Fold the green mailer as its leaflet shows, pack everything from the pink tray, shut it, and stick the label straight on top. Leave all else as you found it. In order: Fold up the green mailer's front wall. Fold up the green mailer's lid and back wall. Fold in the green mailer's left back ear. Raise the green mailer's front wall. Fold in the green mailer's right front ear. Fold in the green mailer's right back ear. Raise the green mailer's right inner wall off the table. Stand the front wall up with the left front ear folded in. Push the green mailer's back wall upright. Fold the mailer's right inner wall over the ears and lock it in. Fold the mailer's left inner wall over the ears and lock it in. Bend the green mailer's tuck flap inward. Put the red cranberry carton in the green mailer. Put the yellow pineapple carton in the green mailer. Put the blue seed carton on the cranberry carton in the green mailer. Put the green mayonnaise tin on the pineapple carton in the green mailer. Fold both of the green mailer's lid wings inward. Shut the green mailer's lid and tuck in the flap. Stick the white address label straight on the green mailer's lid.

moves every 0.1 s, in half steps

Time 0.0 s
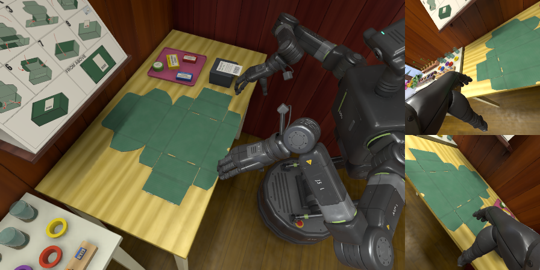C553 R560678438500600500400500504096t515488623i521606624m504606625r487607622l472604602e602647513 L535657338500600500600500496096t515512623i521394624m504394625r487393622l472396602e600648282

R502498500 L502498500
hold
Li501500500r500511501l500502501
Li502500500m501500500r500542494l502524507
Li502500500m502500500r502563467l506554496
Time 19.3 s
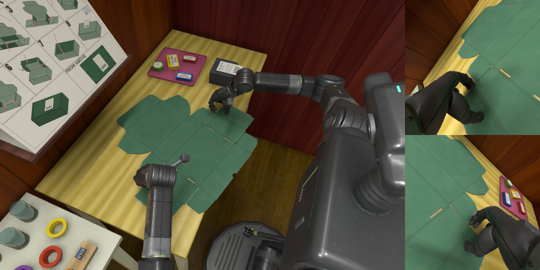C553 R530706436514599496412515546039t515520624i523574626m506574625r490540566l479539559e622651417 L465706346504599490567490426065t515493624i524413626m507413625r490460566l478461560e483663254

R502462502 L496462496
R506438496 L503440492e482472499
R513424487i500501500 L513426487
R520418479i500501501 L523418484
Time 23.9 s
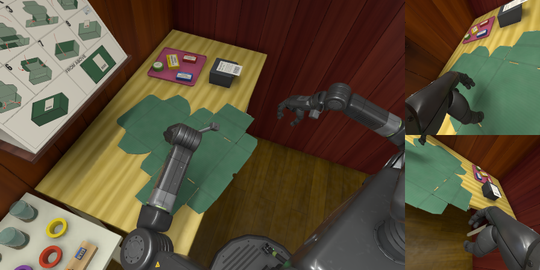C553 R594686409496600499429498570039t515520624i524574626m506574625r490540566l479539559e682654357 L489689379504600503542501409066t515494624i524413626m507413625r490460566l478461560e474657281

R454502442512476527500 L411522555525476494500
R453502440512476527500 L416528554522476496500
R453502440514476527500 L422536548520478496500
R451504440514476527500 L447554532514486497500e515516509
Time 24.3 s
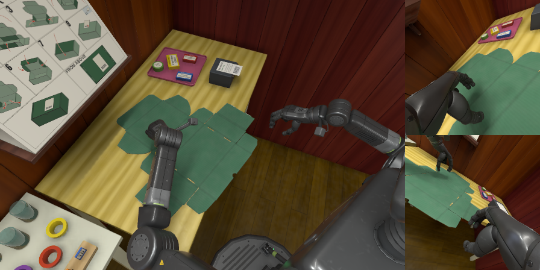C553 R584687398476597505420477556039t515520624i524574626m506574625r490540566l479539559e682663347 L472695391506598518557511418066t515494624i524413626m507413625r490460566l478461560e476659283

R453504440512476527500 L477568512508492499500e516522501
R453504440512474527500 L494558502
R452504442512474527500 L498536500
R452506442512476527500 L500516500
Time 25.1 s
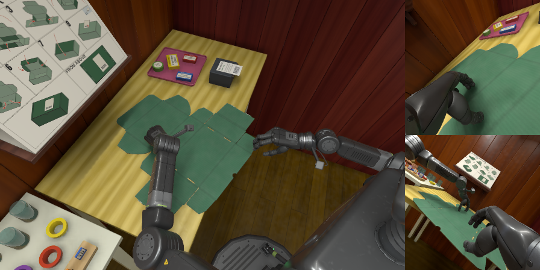C553 R562689372437577506424437517039t515520624i524574626m506574625r490540566l479539559e682669339 L469705393506598521559513421066t514494624i524413626m507413625r490460566l478461560e479662284

R452512446512476527500e482520503
R454532452510478525500 Lt501499501
R455552456510480523500
R468576471509486517500
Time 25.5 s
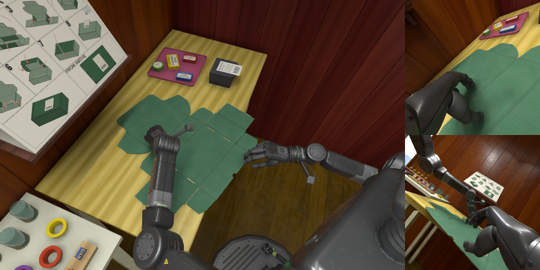C553 R552696362424565501435424502039t515520624i524574626m506574625r490540566l479539559e674680331 L469705393506598521559513421066t514493625i524413626m507413625r490460566l478461560e479662284

R483588489
R494562498
R498524502 Lt501499500
hold
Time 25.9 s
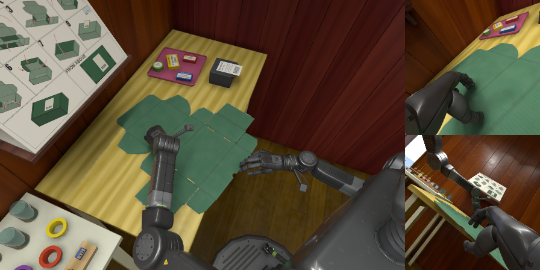C553 R551707362423564501436423500039t515520624i524574626m506574625r490540566l479539559e666689320 L469705393506598521559513421065t515493625i524413626m507413625r490460566l478461560e479662284

R500500502
hold
R496508504
R489516507
R476512518
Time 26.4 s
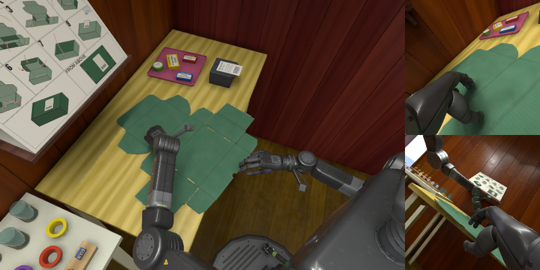C553 R551708362423564501436423500039t515520624i524574626m506574625r490540566l479539559e665689321 L469705393506598521559513421065t515493624i524413626m507413625r490460566l478461560e479662284

R466502527e475510536 Lt502499500
R459494533
R461486531
R470458524500500498500
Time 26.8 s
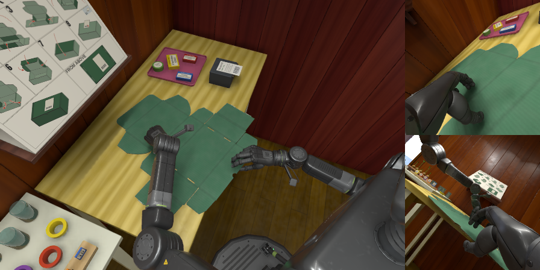C553 R543708368423564501436423500039t515520624i524574626m506574625r490540566l479539559e659691328 L469705393506598521559513421066t515494624i524413626m507413625r490460566l478461560e479663284

R479426514500500496500
R485406511500500494500
R481402511498500494500
R475406516498500496500 Lt502500500
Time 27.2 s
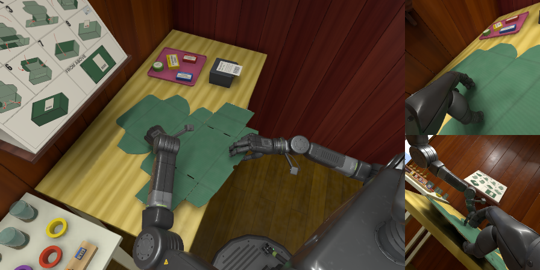C553 R540692371426567501433426500042t516517624i524574626m506574625r490540566l479539559e663683345 L469705393506598521559513421064t515492624i524413626m507413625r490460566l478461560e479663284

R468408520500500496500t499503501
R464412523500500496500t499504501
R462414527498500496500t499505500 Lt502501501
R453420534498500496500
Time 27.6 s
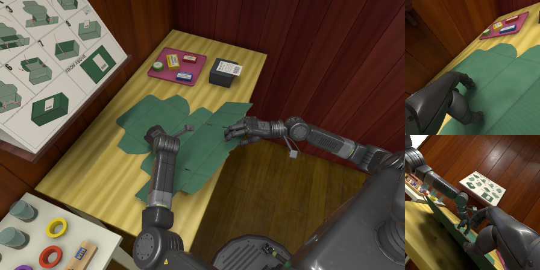C553 R534676375428569501431428500042t515517625i524574626m506574625r490540566l479539559e657678359 L469705393506598521559513421065t515493624i524413626m507413625r490460566l478461560e479662284

R447426540500500496500t500505499
R445430542500500496500
R447436538500500496500 L500514496
R466458523
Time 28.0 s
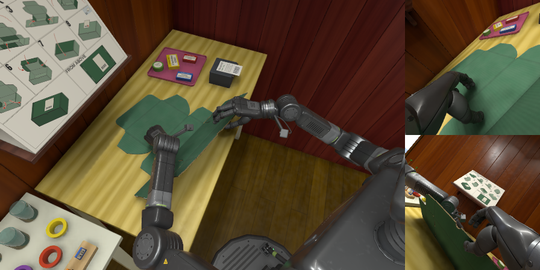C553 R523659384430572500428430500040t514519625i524574626m506574625r490540566l479539559e641676369 L469705393506598521559513421065t515493625i524413626m507413625r490460566l478461560e479662284

R487482507500500498500
hold
R504502496t501504500
R519526483500502502500t501504499 Lt501501500
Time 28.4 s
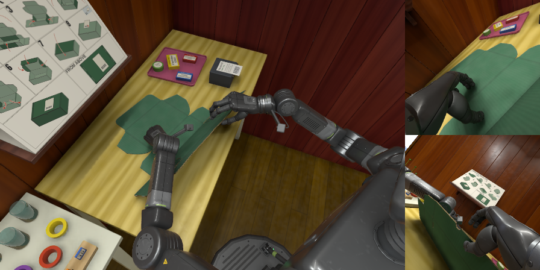C553 R521658385431572500428431500040t514519625i524574626m506574625r490540566l479539559e639675371 L469705393507598521559513421065t516493625i524413626m507413625r490460566l478461560e479662284

R539550469500500504500
R551566458500500504500
R551568458502500506500
R545568463
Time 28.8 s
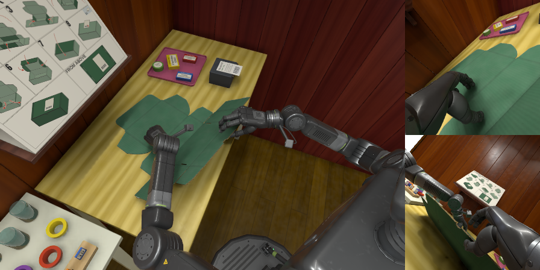C553 R529668379429570501430429500037t515522624i524574626m506574625r490540566l479539559e653678362 L469705393506598521559513421065t515493625i524413626m507413625r490460566l478461560e479662284

R537566469500500504500t500500501e556502456
R528564476t500499501e543502461 Lt501502500
R524560480500500502500e535502465
R526554478500500502500t500499500e531504464 Lt500502500
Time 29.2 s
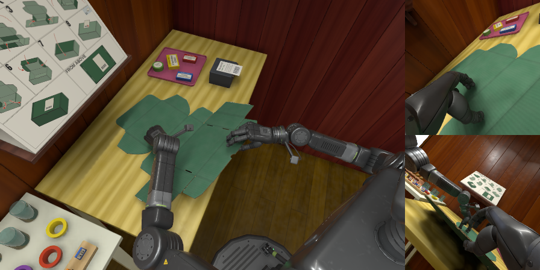C553 R537682373427568501432427500038t515521625i524574626m506574625r490540566l479539559e662678354 L469705393506598521559513421065t516493624i524413626m507413625r490460566l478461560e479662284

R532548472500500504500
R541534465t500499500
R545520463
R530510476
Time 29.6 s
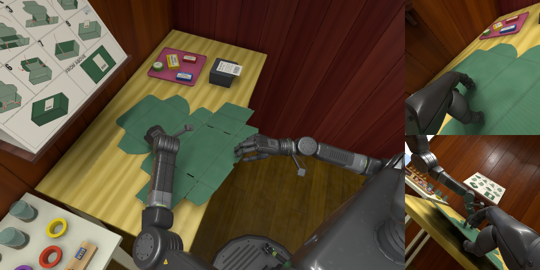C553 R546690366425567501433425501039t515520625i524574626m506574625r490540566l479539559e670679343 L469705393506598521559513421065t515493624i524413626m507413625r490460566l478461560e479662284

R511504491
R498500500
hold
hold
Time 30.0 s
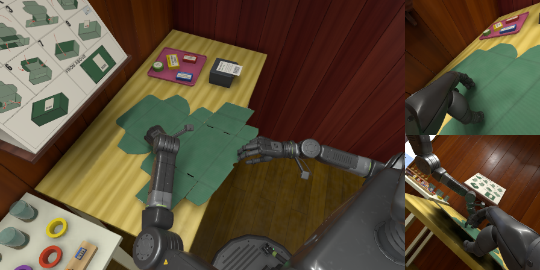C553 R547691365425567501433425501039t515520625i524574626m506574625r490540566l479539559e671679341 L469705393506598521559513421065t515493624i524413626m507413625r490460566l478461560e479663284

hold
R498500502
R496502502
hold
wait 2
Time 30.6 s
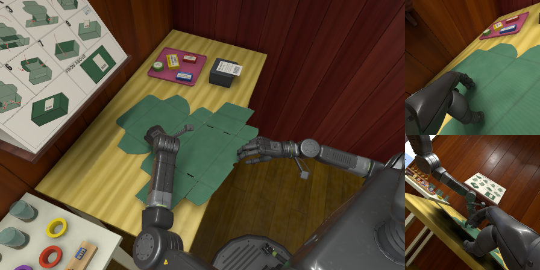C553 R547691365426567501433426501039t515520625i524574626m506574625r490540566l479539559e671679341 L469705393506598521559513421065t515493624i524413626m507413625r490460566l478461560e479663284

R482480501501496492500t500506500i500493500m500494500 L499484490t500502500
R468458499499494486500t500512500i500488500m500489500e482472575 L497454484
R459448505501494482500t500506499i499497499m500498499e459494559 L493430483t500501500
R446470520499498488500t500501500i500497500m500499500 L482430475510496497500t500499500
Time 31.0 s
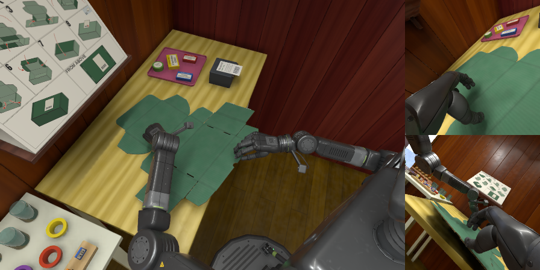C553 R542685366431573499427431498022t515528624i524565626m506566625r490540566l479539559e667676352 L469698391506598521560514421067t515495624i524413626m507413625r490460566l478461560e476661282

R431494539500502494500t500503500i500496500m500496500 L466436467519490491500
R418518542500508498500t501510498i499494499m500494499r500500499l500500499 L451464464525484486500
R415530537500514500500t500501500i500498500m500499500r500501500l500499500 L446490470529482482500
R415538531500518500500t499500500i500499500m500499500r500501500l500500501 L444508472531480482500
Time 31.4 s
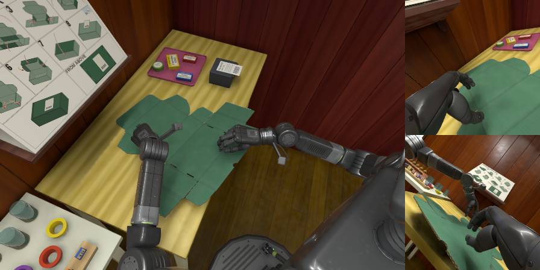C553 R526687374433575501425433502014t516533623i523562625m506563625r490540566l479539559e649684355 L460690385511592538568521430066t515494624i524413626m507413625r490460566l478461560e472663271

R420542528500520500500t500509497i500494498m500495498r500500499l500500499 L444512474533480485500e500530446
R434546519500522500500t499500500i500499500m500499500r500499500l500501500 L446512474533480485500
R453552512500524500500t500502500i500499500m500499500 L448512472531480482500
R478554502502526502500t501506498i499497499m500497499r500500498l500500498 L448512474531480482500
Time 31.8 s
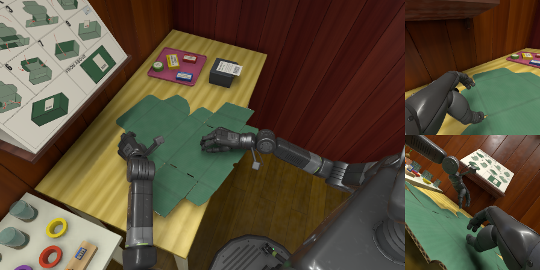C553 R513695379434575509426434511010t515535623i524559625m506561624r490540566l479539559e633693347 L450692381514581557579526444066t515494624i524413626m507413625r490460566l478461560e473669261

R498552496502524502500t500497501i500502500m500500501r500501500l501500500 L448514474531480484500
R508542495502520500500r500500501 L450514474531480484500
R506532498500514500500l500500501 L450514476533480485500
R502518500500508500500 L448514478533480485500
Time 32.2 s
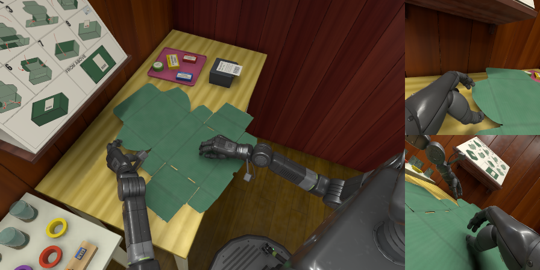C553 R511705379436574520430433522011t515535623i524561625m506561625r490540566l479539559e629698333 L438694376513562578589526464066t515494624i524413626m507413625r490460566l478461560e478676255

R502512500t500496501 L450514478529480484500
Rt500493502 L467510485519486489500
Rt500492502
Rt499490503
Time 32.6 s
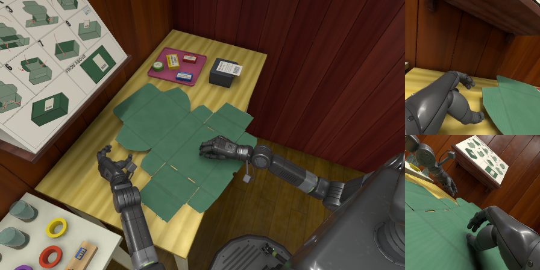C553 R512706379436574521430433523009t516538623i524562625m506562625r490540566l478539559e629699331 L431696373509549587594524476066t515494624i524413626m507413625r490460566l478461560e483681255

Rt499489503 L500498502500500500500
Rt499488503
Rt499487503
Rt499486503
Rt499485503
Rt499484503 L502498502
Rt499484503 L502498504
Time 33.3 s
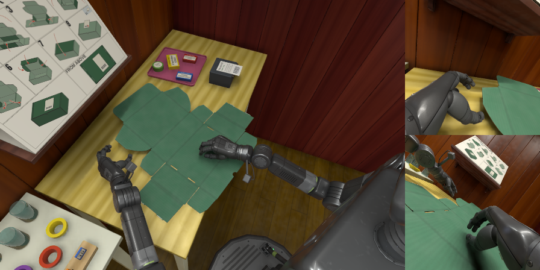C553 R511705379436574522430432523010t515536624i524562625m506562625r490540566l478539559e629699331 L431696373509549587594524476066t515494624i524413626m507413625r490460566l478461560e483681255

Rt499483503
Rt499482503
Rt499482503
Rt498481503
Rt498480503
Rt498480502 Le513510507
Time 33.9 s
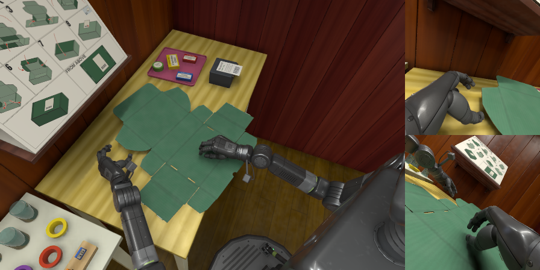C553 R511705379436573522430432523011t515535624i524562625m506562625r490540566l478539559e628699331 L431696373509549587594524476066t515494624i524413626m507413625r490460566l478461560e483681256

Rt498479502 Le527518514
Le533522519
Le533520519
Rt498479503 Le534520521
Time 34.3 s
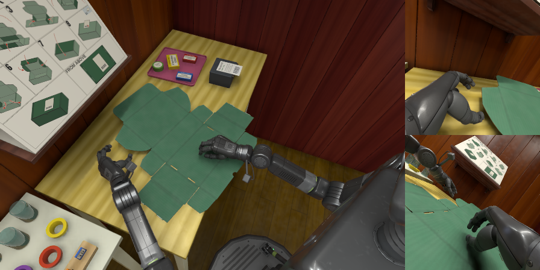C553 R511705379436573522430432523012t515534624i524562625m506562625r490540566l478539559e628699332 L430696373509549587594524476066t515494624i524413626m507413625r490460566l478461560e489685259

Rt498478503 Le534518523
hold
Rt498478502
Rt498477502
hold
Rt498477502
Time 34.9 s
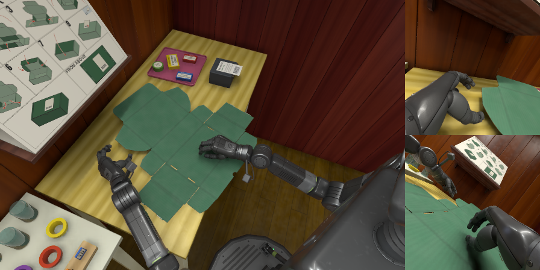C553 R511705379435573522431432523013t515533624i524562625m506562625r490540566l478539559e628699331 L431696373509549587594524476066t515494624i524413626m507413625r490460566l478461560e493687262

Rt498477502 L502502502
L503518510502500498500
Rt498476503 L504536520504502496500
L506546527506502496500
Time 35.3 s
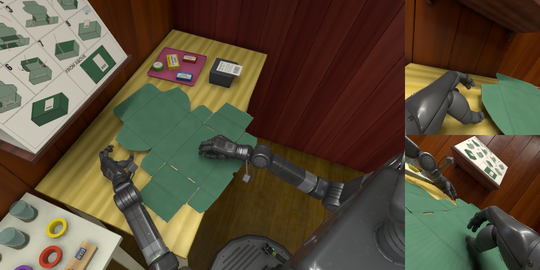C553 R511705379435573522431432523014t515532624i524562625m506562625r490540566l478539559e628699331 L431701376511547588594523476066t515494624i524413626m507413625r490460566l478461560e493686263

L504542526506500496500
L506524531
L507508539
L509498545
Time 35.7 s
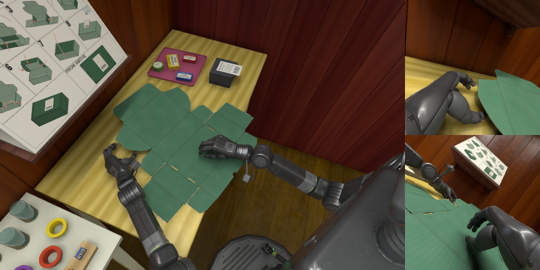C553 R511704379435573522431432523014t515532624i524562625m506562625r490540566l478539559e628699331 L432705383511545589595522477066t515494624i524413626m507413625r490460566l479461560e492684268

L511494545500502498500
L511484535511506491500
L514474523520512481500
Rt498477501 L515472515520514475500
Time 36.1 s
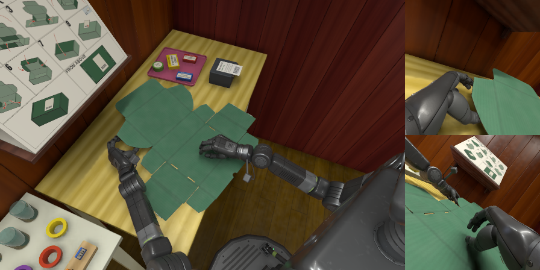C553 R511704379435573522431432523015t514532625i524562625m506562625r490540566l478539559e628699331 L435701389520535591595516473066t514494624i524413626m507413625r490460566l479461560e486678272

L517472513516514475500
Rt499478501 L521468514510516473500
Rt500479502 L525464512502520472500t502499500
Rt501479502 L534450503496526478500e432396495
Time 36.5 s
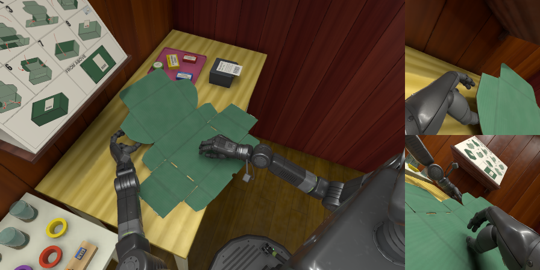C553 R511704379436573522431432523015t513531623i524562625m506562625r490540566l478539559e628699332 L440694392537524590592501462066t513494624i524413626m507413625r490460566l479461560e471662270

Rt502479503 L543438489491530483500t503499500e435388485
Rt502480503 L554438474487526493500t504499500e449416460
Rt503480503 L563442463486520503500
L574450454489514507500e488520421
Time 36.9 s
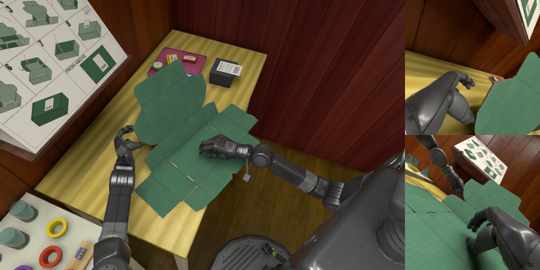C553 R511704379436573522430432523015t513531624i524562625m506562625r490540566l478539559e628699332 L451682386551530580585495448063t514491624i524413626m507413625r490460566l479461560e461647263

Rt503481503 L578456448493510509500t504502500
Rt504481503 L578470446495506508500t503503500
Rt504481502 L579484444t503504500
Rt505481502 L579502444498502506500
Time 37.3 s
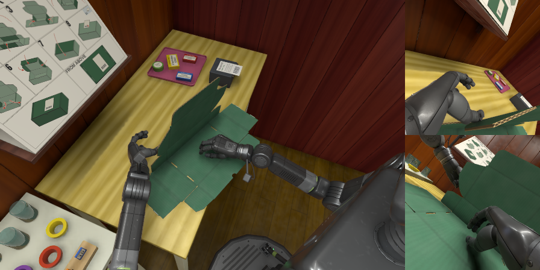C553 R512704379436573522430432523015t514532624i524562625m506562625r490540566l478539559e629699332 L465677376553534578583497445063t517491624i524413626m507413625r490460566l479461560e464659247

L579514444495500510500t501504500
L574524450490500519500t499504500e528540454
Rt505482502 L568530453488500525500t499504500
L547524470490500521500t498504500
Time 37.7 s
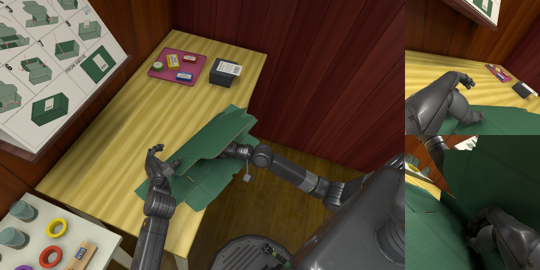C553 R512705379436573522430432523015t515532624i524562625m506562625r490540566l478539559e629699332 L481683363546547575584505445065t517493624i524413626m507413625r490460566l479461560e470668237

hold
Rt503484502i500501500 L504502500t498503500
Rt501498501i500499500m500499499r500500499 Lt497503500
Rt501505499i500497499m500497498r500500497l501500498 Lt497503500
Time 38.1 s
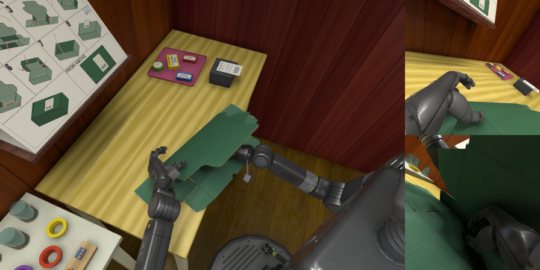C553 R512705379436573522430432523013t515533623i524562625m506561625r490540566l478539559e629699332 L482684363545549575584506445065t517493625i524413626m507413625r490460566l479461560e471669236

Rt502508498i499495499m500495498 L498500504500502498500t497503500
Rt501505499m500497499r500500497l501500497 L476488518505502488500
Rt500492503i500503501m500504502r500500502l500500502 L449474538512500477500
Rt499488504r500500502l500500502 L434470551512500475500
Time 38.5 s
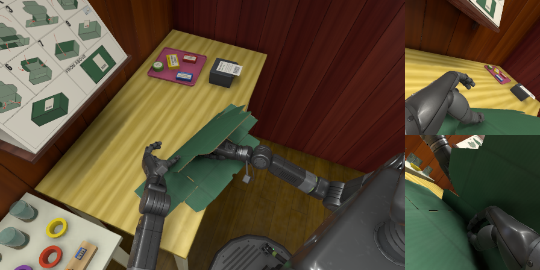C553 R512707379436574521430433523002t516541621i523558624m506558624r490540563l479539557e629699331 L477681366550542576583501445068t515496625i524413626m507413625r490460566l479461560e469667238

Rt499486504 L432476553507500483500t499500499
Rt499486503r500501501l500500501 L436482549505500492500
Rt499485503 L442492544t499499500
Rt499484503r500500501 L451500540502498498500
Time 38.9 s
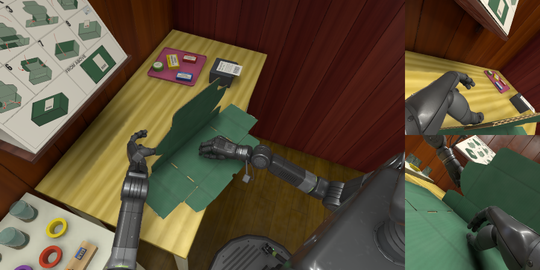C553 R511706379436574521430433523009t516538623i523562625m506562625r490540566l479539559e629699332 L462678377553534578583497444067t514495624i524413626m507413625r490460566l479461560e463658248

Rt498483504 L457506535t500499500
Rt498482504 L461512531500498498500
Rt498481503 L462514527502496496500t501499500
Rt498481503 L464518521502496496500
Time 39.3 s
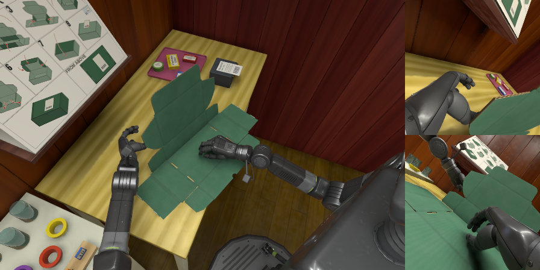C553 R511705379436574522430432523010t516536623i523562625m506562625r490540566l479539560e628699332 L454680384553531579584495446066t514494624i524413626m507413625r490460566l479461560e461650256

Rt498480503 L461518515502496496500e491460535
Rt498479503 L451512484502496496500e485456509
Rt498479503 L448510452e481458480
Rt497478503 L442504427502498498500e481458460
